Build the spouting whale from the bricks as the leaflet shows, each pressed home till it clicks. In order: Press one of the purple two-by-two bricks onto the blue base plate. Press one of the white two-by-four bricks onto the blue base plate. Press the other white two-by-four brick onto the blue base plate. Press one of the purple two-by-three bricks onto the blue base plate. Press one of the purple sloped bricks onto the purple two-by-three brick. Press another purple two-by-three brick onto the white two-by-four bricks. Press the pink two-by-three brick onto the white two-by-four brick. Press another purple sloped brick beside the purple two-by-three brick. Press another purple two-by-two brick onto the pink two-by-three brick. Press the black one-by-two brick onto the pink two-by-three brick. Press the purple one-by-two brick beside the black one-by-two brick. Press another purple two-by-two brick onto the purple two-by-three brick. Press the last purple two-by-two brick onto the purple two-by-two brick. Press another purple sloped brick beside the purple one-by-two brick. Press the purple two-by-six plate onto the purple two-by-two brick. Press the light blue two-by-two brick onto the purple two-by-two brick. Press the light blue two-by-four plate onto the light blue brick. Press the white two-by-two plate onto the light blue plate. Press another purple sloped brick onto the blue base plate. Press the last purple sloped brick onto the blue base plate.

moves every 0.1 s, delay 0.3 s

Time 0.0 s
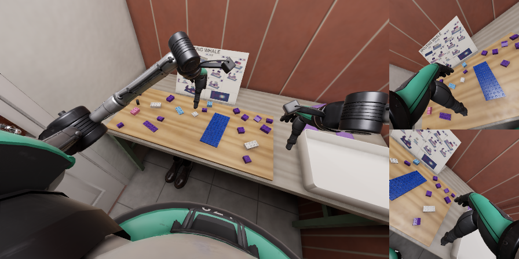C552 R579595320500600499526501597096t515488623i521606624m504606625r487607622l472604602e620501240 L505585356500600500475500403096t515512623i521394624m504394625r487393622l472396602e427572306

hold
B503504505
B510515516
B518529532
R495500505 B525540544
B528546550
B528545548
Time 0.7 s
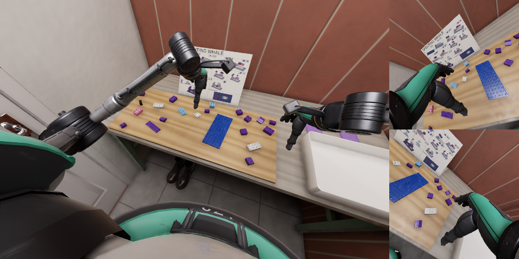C552 R579595321499600500526500597096t515488623i521606624m504606625r487607622l472604602e617502243 L505584357499600501475500403096t515512623i521394624m504394625r487393622l472396602e424573308

B523538541
B515525528
hold
hold
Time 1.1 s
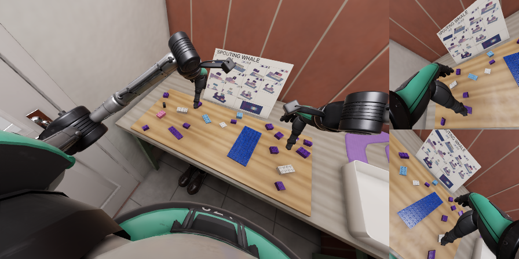C553 R580595319500600498526501597096t515488623i521606624m504606625r487607622l472604602e621501238 L506586356500600499475499403096t515512623i521394624m504394625r487393622l472396602e428572303

hold
hold
hold
hold
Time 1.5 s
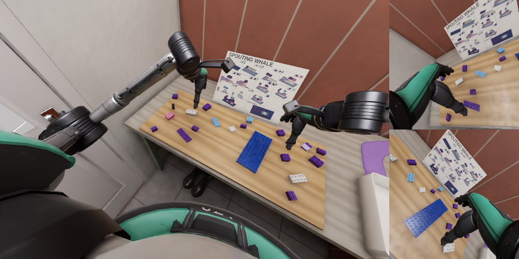C552 R579595320500600499526501597096t515488623i521606624m504606625r487607622l472604602e620501241 L505585356500600500475500403096t515512623i521394624m504394625r487393622l472396602e427572306

hold
hold
hold
hold
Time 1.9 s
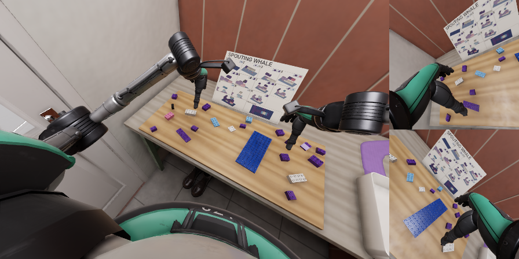C553 R579595320500600499526501597096t515488623i521606624m504606625r487607622l472604602e620501239 L506585356500600499475499403096t515512623i521394624m504394625r487393622l472396602e428572305

hold
R499502501 L499502501
R499506501e502509500 L499507501e503511499
R500512500e503517499 L500513500e505521498
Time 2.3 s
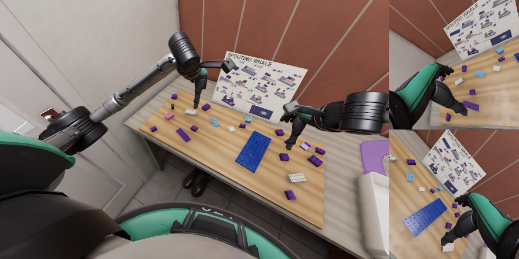C552 R579595320500600499526501597096t515488623i521606624m504606625r487607622l472604602e619501241 L505585356499600500475500403096t515512623i521394624m504394625r487393622l472396602e426572306

R500520499e504525499 L500520499e506529499
R500523500e504527500 L501522500e505531499
R500528500e504529502 L500528500e504532498
R500526501e504528502 L500527500e503530499
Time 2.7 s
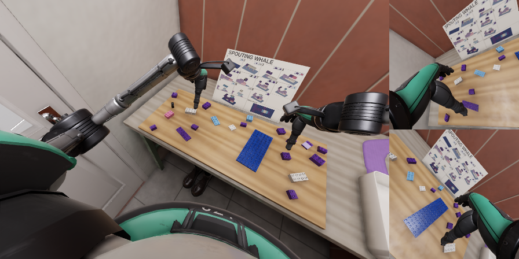C553 R579596319500600499526501597096t515488623i521606624m504606625r487607622l472604602e621503240 L505586356500600500475500403096t515512623i521394624m504394625r487393622l472396602e428575304

R500523500e503526501 L499523501e503528501
R500521500e503525500 L500521500499500500500e504527502
R500521499499500500500e503525501 L500521499e504527502
R500521500e503525501 L501521500e504527501
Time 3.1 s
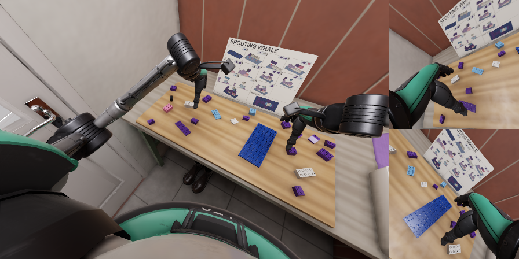C554 R578597317500600499526501597096t515488623i521606624m504606625r487607622l472604602e621504238 L505587354500600500475500403096t515512623i521394624m504394625r487393622l472396602e429577301

R500520500e503524500 L500520500e503526502
R500520500e503524500 L500520500e503526502
R500521500e504525501 L499521500e503527502
R500521500e504525500 L500521500e503527502
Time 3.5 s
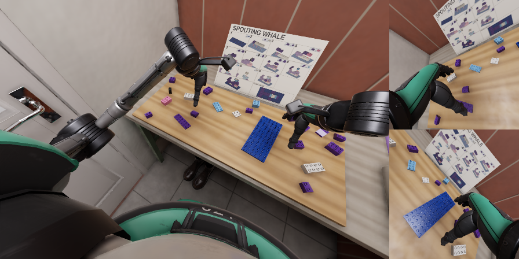C556 R578596314500600498526502597096t515488623i521606624m504606625r487607622l472604602e622505236 L504586351500600499475499403096t515512623i521394624m504394625r487393622l472396602e429579299

R500521500e504526501 L500521500e503527502
R500521500e504525501 L500520500e504527502
R500519500e504525500 L500519500e504527503
R500520499e504526499 L500520499e504528503
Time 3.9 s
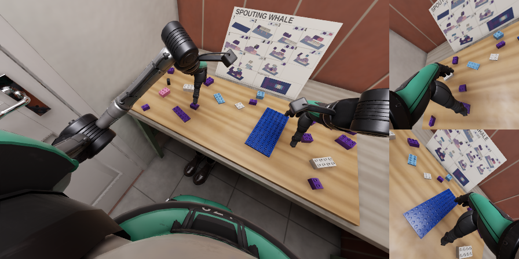C558 R577595311500600498526502597096t515488623i521606624m504606625r487607622l472604602e623506233 L503585347500600499475499403096t515512623i521394624m504394625r487393622l472396602e430580297

R499518500e504526498 L500518499e506529504
R500514500501500500500e505526496 L500514500501500500500e508528506
R500507500e503518496 L500506500e507519504
Le505508501
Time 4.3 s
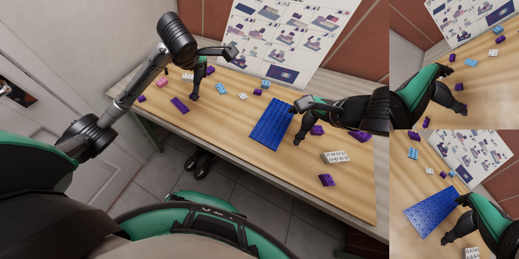C559 R576593307500600498525502597096t515488623i521606624m504606625r487607622l472604602e623505229 L502583344500600499476499403096t515512623i521394624m504394625r487393622l472396602e430580294

R499498499 L500497499
hold
hold
hold
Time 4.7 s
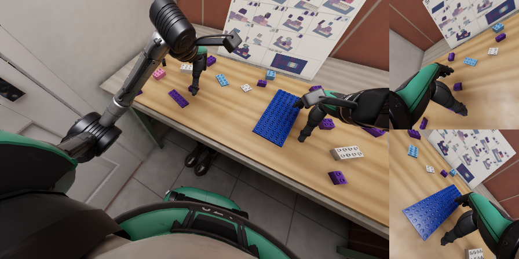C561 R575590305500600499525501597096t515488623i521606624m504606625r487607622l472604602e624506225 L501579341500600500476500403096t515512623i521394624m504394625r487393622l472396602e432582293

hold
Li499500500m500513500r500505501
Li497500500m500539491r500528499l501515506
Li495500500m501556468r501559478l505546502
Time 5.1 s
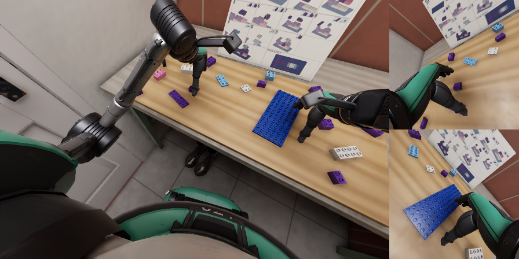C561 R575590305500600499525501597096t515488623i521606624m504606625r487607622l472604602e624506225 L501580341500600500476500403096t515512623i521394624m504394625r487393622l472396602e432582293

Li495500500m502544454r502557452l507562477
Lm502520462r503531449l505545454
Lm501505481l502516461
Ll500500480
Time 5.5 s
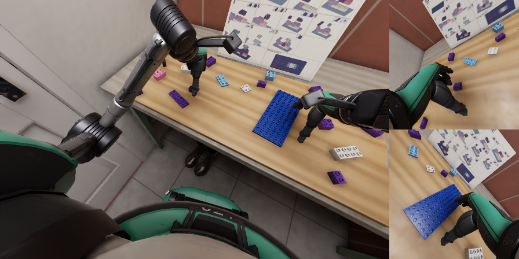C561 R575590305500600499525501597096t515488623i521606624m504606625r487607622l472604602e624506226 L501580341500600500476500403076t515512623i517395624m505446604r487443609l475431608e432582293

hold
Lm500500499r500500499
Ri499500500m500490500r500497501 Ll501500498
Ri497500500m500466493r500476499l501488505
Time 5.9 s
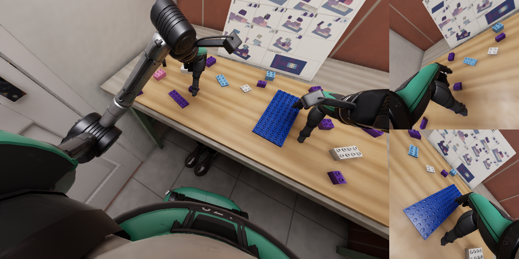C561 R575590305500600499525501597096t515488623i521606624m504606625r487607622l472604602e624506226 L501580341500600500476500403072t515512623i515395624m506457575r490460567l478461561e432582293

R500500500i495500500m501446471r501442481l504457504
Ri495500500m502453457r502441455l507438480
Rm501475463r502465451l505452456
Rm501493481r501491469l502480458
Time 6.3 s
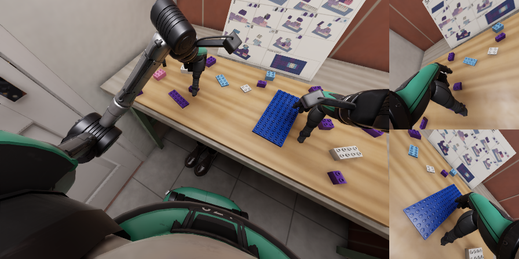C561 R575590305500600499525501597084t515488623i518605624m505568615r487575619l473585609e624506226 L501580341500600500476500403072t515512623i515395624m506457574r490460566l479461560e432582293

Rm501498493r501499490l500499479
Rm500500495r501500498l501501495
Rm500500496r500500498l501500498
Rr500501496l501501497
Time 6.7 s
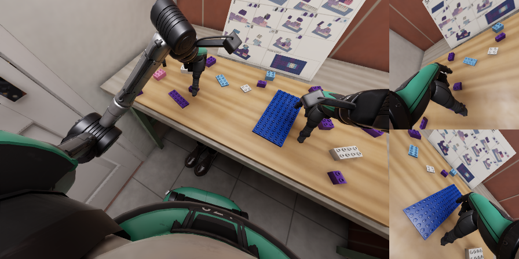C561 R575590305500600499525501597072t515488623i515605624m506544579r489540571l478538565e624506226 L501580341500600500476500403072t515512623i515395624m506457574r490460566l479461560e432582293

Rr500500498l500500498
Rr500500498l500500499
Rr500500499
hold
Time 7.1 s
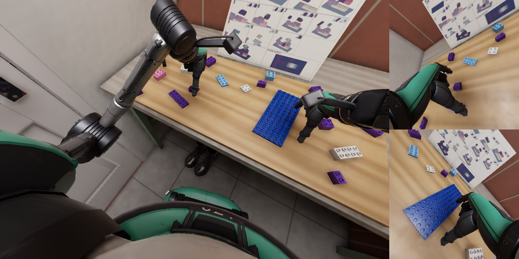C561 R575590305500600499525501597072t515488623i515605624m506544574r490540567l479539560e624506226 L501580341500600500476500403072t515512623i515395624m506457574r490460566l479461560e432582293

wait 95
R507495508500498500500t500501500i500496501
R514491517500496500500t500506502i500488502
R523492527500494500500t500511501i500483501
R530496534500492500500t500515501i500487501
R533498537501491500500i500489500
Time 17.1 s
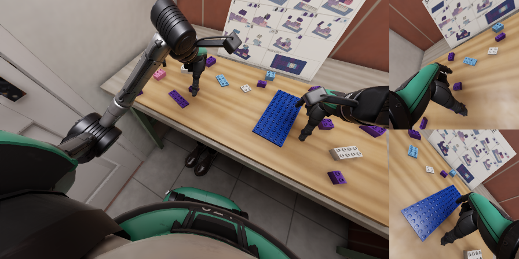C561 R577589307500600499524501597069t515489623i515602624m506544574r490540566l479539560e624506225 L501580341500600500476500403072t515512623i515395624m506457574r490460566l479461560e432582293

R533498538501491500500t500510500i500495500
R533499538501491499500t500511500i500496500
R533499538501491499500i500496500
R533499538501491500500t500507499i501490499m500500499r500501499l500501499
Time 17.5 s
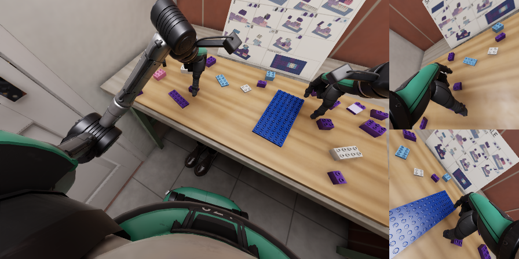C561 R590588323499600499511501599043t515505625i515584626m506544574r490540566l479539560e622503230 L501580341500600500476500403072t515512623i515395624m506457574r490460566l479461560e432582293

R533500537501491500500t500499500i500499500m500500501
R527502531501492499500t500502500i500496500m500500501 L500500500
R520505522501494499500t499500500i500503500
R512506513t500501500i500501500r500500501
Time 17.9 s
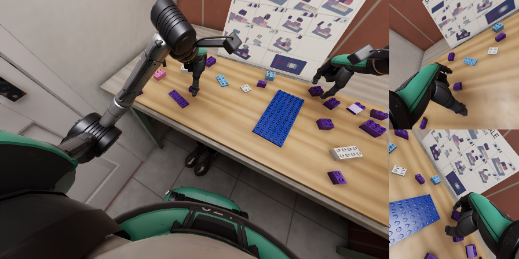C561 R604588339500600499497501600031t515514624i516577625m506544574r490541566l479539559e620504239 L501580341500600500476500403072t515512623i515395624m506457574r490460566l479461560e432582293

R506506506
hold
R500502500
hold
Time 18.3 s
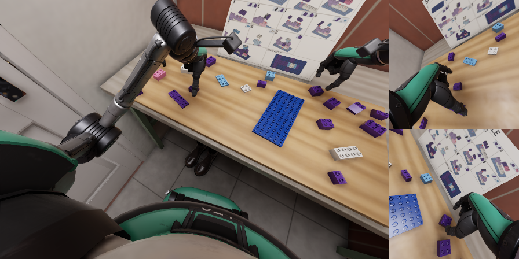C561 R609590346500600500492500600032t515515624i515579625m506544575r490541566l479540559e620509244 L501580341500600500476500403072t515512623i515395624m506457574r490460566l479461560e432582293

hold
hold
hold
R501506496t500503500i500497500
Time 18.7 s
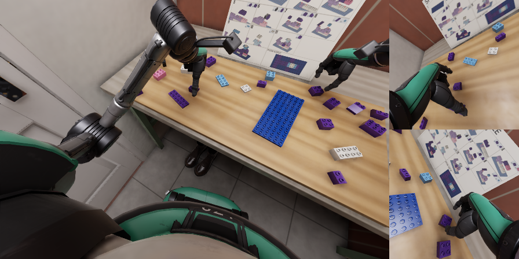C561 R610591346500600500492500600032t515515624i515579625m506544575r490541566l479540559e620509245 L501580341500600500476500403072t515512623i515395624m506457574r490460566l479461560e432582293

R503512493t500505500i500495500
R502519494t500505500i500495500
R501520497t500504500i500495500
R499514499t500504500i500495500
R500505500t500504500i500495500
Rt500504500i500495500
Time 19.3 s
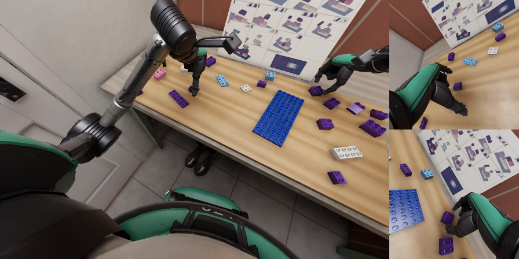C561 R610596344500600500492500600025t515519625i515574625m506544575r490541566l479540559e620511245 L501580341500600500476500403072t515512623i515395624m506457574r490460566l479461560e432582293

Rt500505500i500495500
R500499500t500505500i500495500
R499498500500499500500t500504499i500495499m500500499r500500499
R497491499500496500500t500512497i501487496m500500497r500500497l500500499
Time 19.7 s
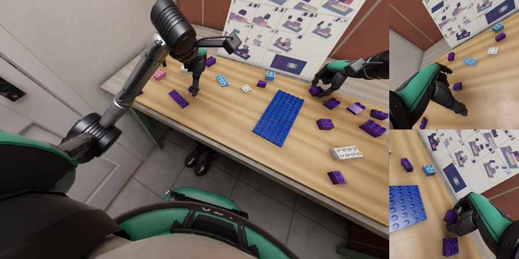C561 R610599344500600500492500600018t515523625i516569626m506544575r490541566l479540559e620512245 L501580341500600500476500403072t515512623i515395624m506457574r490460566l479461560e432582293

R495484498500492500500t502520494i503480493l501500497
R489480495500487500500t502522493i503479493m500500497r500500497
R482482493500483500500t502523493i503479493m500500497r500500497l501501498
R477486491500481500500m500500497r500500497l500500498
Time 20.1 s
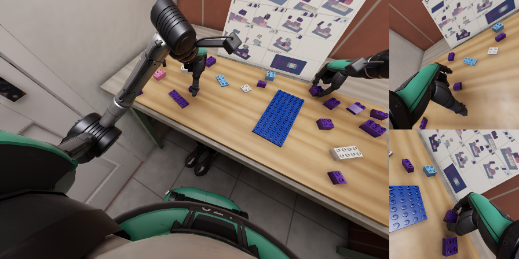C561 R610598344500600500490500599016t515525625i515567625m506544573r490541565l479540559e620512244 L501580341500600500476500403072t515512623i515395624m506457574r490460566l479461560e432582293

R475490491499481500500m500500497r500500497l500500498
R474493490499481500500m500500497r500500497l500500498
R473496490500481500500
R473498490500481500500m500500497r500501497l500501498e499500502
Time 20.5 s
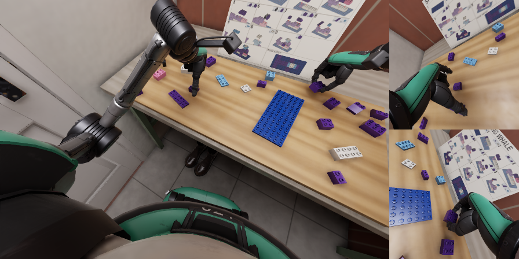C561 R603590341500600500468500595014t515525624i515566625m506544570r490541561l479540555e623514240 L501580341500600500476500403072t515512623i515395624m506457574r490460566l479461560e432582293

R473499490500481500500e498498505
R473500491499481500500m500500497l500501498e498500505
R474503491499481501500m500501498r499501499e497501508
R480507492499484501500e496500510
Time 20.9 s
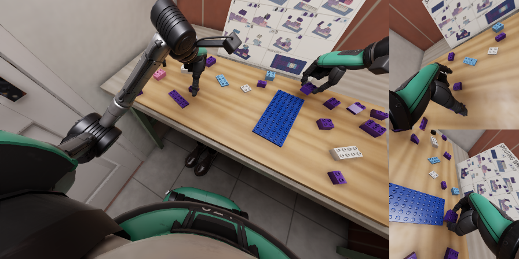C561 R591588337501600500441500580015t515525624i515566625m506544566r490541558l479541553e623515241 L501580341500600500476500403072t515512623i515395624m506457574r490460566l479461560e432582293

R486507495500488500500
R492507497500493500500
R496507498500497500500
R499505499
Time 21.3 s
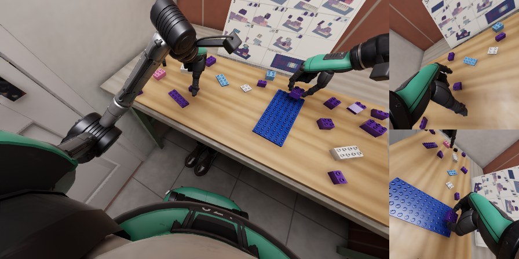C561 R582589333500600500424500565015t515525624i515566625m506545563r490542556l478541551e622515243 L501580341500600500476500403072t515512623i515395624m506457574r490460566l479461560e432582293

R500504500
R500503500
R500502500
hold
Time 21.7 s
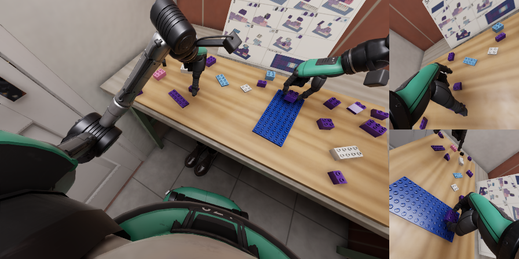C561 R580592332500600500420500560015t515525624i515566625m506545563r490542556l478541551e621516245 L501580341500600500476500403072t515512623i515395624m506457574r490460566l479461560e432582293

hold
hold
hold
hold
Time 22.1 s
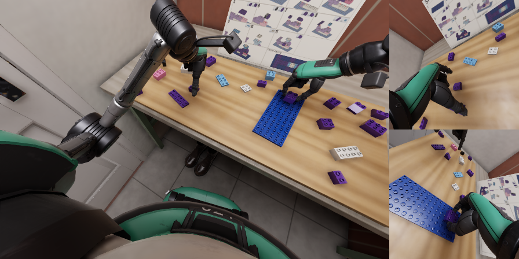C561 R580593332500600500420500560015t515525624i515566625m506545563r490542556l478541551e621516245 L501580341500600500476500403072t515512623i515395624m506457574r490460566l479461560e432582293

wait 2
R500503499500499501500
R500506497
R500506498
R500505499e499498502
R500504500e498496503
R500504500e498496503
R500504499
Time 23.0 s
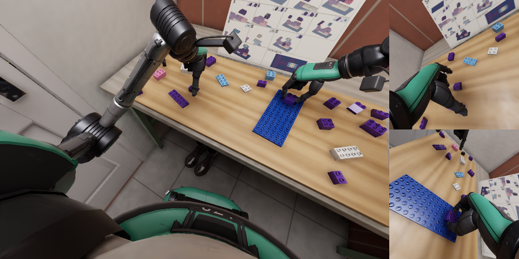C561 R580595332499600500419499559015t515525624i515566625m506545563r490542556l478541551e622517245 L501580341500600500476500403072t515512623i515395624m506457574r490460566l479461560e432582293

hold
R500503500
R500503500
hold
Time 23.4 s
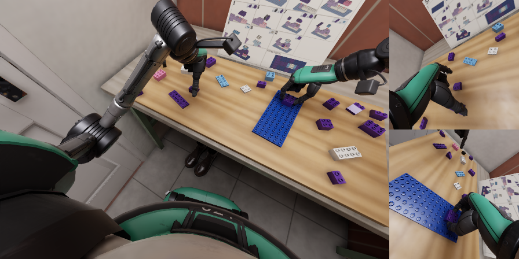C561 R580597332499600500419499559015t515526624i515566625m506545563r490542556l478541551e621516246 L501580342500600500476500403072t515512623i515395624m506457574r490460566l479461560e432582293

hold
R500506500
R500508500
R500510499
R500511500
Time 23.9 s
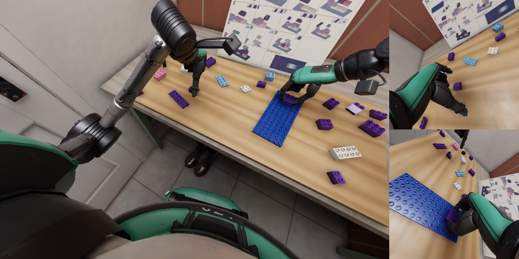C561 R580597332499600500419499559015t515525624i515566625m506545563r490542556l478541551e621516246 L501580342500600500476500403072t515512623i515395624m506457574r490460566l479461560e432582293

hold
R501510499
R501507499
R501504499
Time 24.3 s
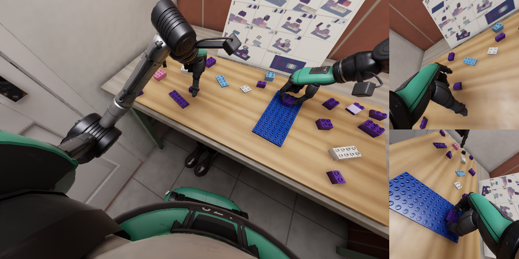C561 R580598333499600500420499559015t515525624i515565625m506545563r490542556l478541551e621517247 L501580342500600500476500403072t515512623i515395624m506457574r490460566l479461560e432582293

R500503499
hold
hold
hold
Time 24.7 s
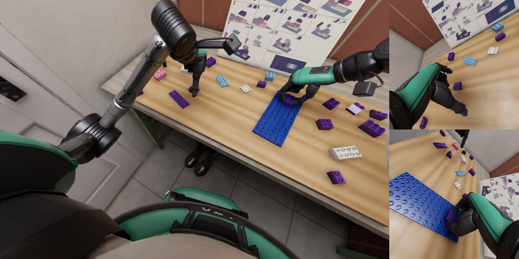C561 R580598332499600500419499559015t515525624i515566625m506545563r490542556l478541551e621517246 L501580342500600500476500403072t515512623i515395624m506457574r490460566l479461560e432582293

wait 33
R501503500t501514497i502487497 L497497510t500496501i500510502
Rt500502500i500498500 L494496522t500490502i500516502
R500502500t500499500i500501500 L490501535500499500500t500489501i500515501
R500501500t500499500i500501500 L488508543t500487500i500511500
R500499500t500498500i500501500 L487511547500499500500t500490500i500511500
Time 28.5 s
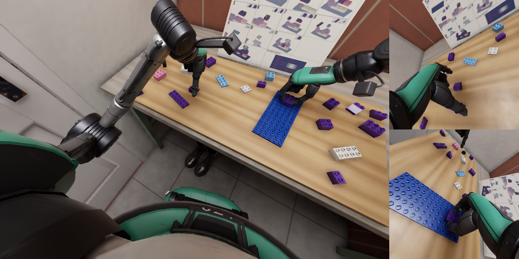C561 R580598332499600500419499559015t515525624i515566625m506545563r490542556l478541551e621517246 L501580343500600500476500403069t515511623i515397624m506457574r490460566l479461560e432582293

R500497499t500498500i500502500 L487512548501499500500t500489500i500504500
R500493499t500493500i500508500m500499503r500499502l500499501 L486513547501498500500t500490500i500504500
R501488498t500492500i500510500m500499507r500499504l501497503 L487513545t500496500i500505500r500500499
R503481490i500508500m500498507l501498505 L489513537t501486498i502519497m500500497r500500497l500500498
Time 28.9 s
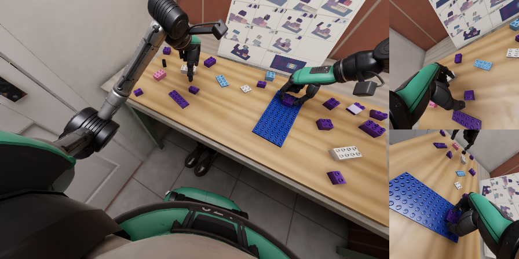C561 R580598332499600500419500559019t515522624i515568625m506545563r490542556l478541551e621516246 L495583361499600499477499403042t515495625i515418626m506457574r490460566l479461560e431578296

R506477480m500500506r500499506 L492512528t500498500i500501500m500499500r501500500l501500500
R509478467m500500504 L495510516m500500501r500500501l500500501
R512483458m500501503r500500504l500500502 L498507507501499500500i499491501l500500501
R513489453m500500502r500500502 L500505501
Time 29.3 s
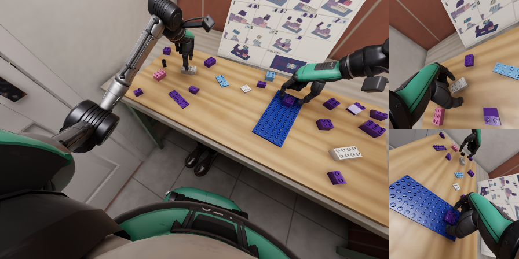C561 R581592329499600500419499559031t515515624i515578625m506543570r490541561l479539555e623514240 L490588378499600499478499402024t516482624i516430624m506456573r490460565l479461559e433575299

R513492452r500500502l500500502
R513494453
R513494453l501500502
R513495452
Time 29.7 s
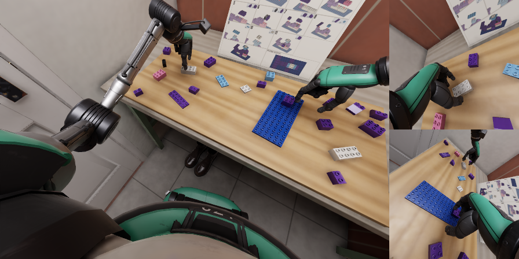C561 R585586315499600501420499559032t515514624i515579625m506544574r490540565l478539558e627517225 L489591382500600499479499402032t515486625i515421626m506456574r490460566l478461560e433576299

R513496453
R511498461
R508502470498500499500
R505505482
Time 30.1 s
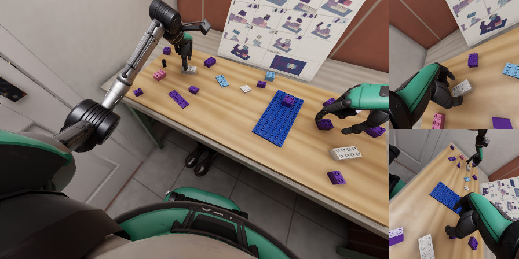C561 R591583293499600501419499559032t515514624i515579625m506543574r490540566l479539560e625542197 L489591382500600500479500402032t515486625i515421626m506456574r490460566l478461560e433576299

R503505491
R502503497
R501502499
hold
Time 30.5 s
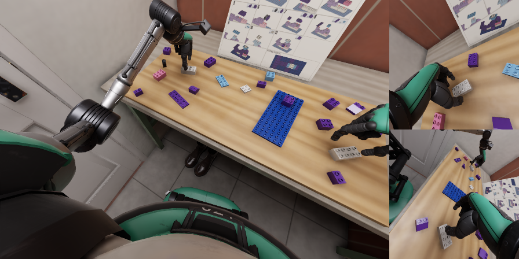C561 R594584283500600500420500559032t515514624i515579625m506543574r490540566l479539560e621551189 L489591382500600500479500402032t515486625i515421626m506456574r490460566l478461560e433576299

hold
hold
L501505500500501499500t500494500i500505500
L501511499
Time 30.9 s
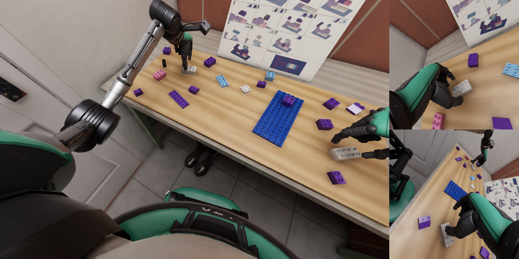C561 R595584282500600500419500559032t515514624i515579625m506543574r490540566l479539560e621551189 L489591382499600500479500402032t515486625i515421626m506456574r490460566l478461560e433576299

L501516499t500494500i500505500
L500516500t500495500i500505500
L500511500t500496500i500506500
Lt500496500i500506500
Lt500495500i500506500
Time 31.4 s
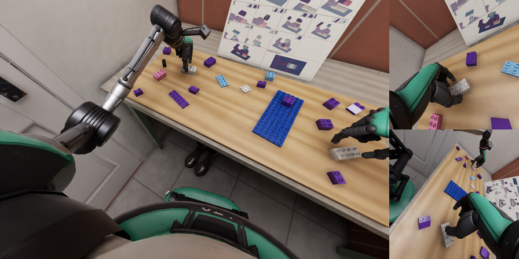C561 R595584282500600500420500559032t515514624i515579625m506543574r490540566l479539560e621551189 L490595381500600500478500402024t515480625i515425626m506457574r490460566l478461560e433577298

Lt500495500i500506500
Lt500496499i500505499
L500498499500501500500t501488496i502513496m500500497r500500498l501500498
L503491497500504500500t501480494i503521493r500500497
